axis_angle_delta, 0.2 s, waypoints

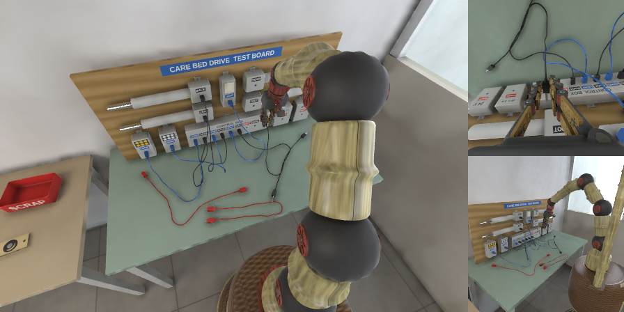R 661 -204 1010, 26 -3 -97, 10 99 0, 17. Base. Head -19 52. Camera 45 166 1648, 58 -20 -79, -32 -95 0

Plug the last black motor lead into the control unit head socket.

position: 0.3 0.5 -5.7; rotation: 0.05 0.02 1.00 4.0; gripper: 0.0
base: 0.0 0.0 0.0
head: -0.1 0.0
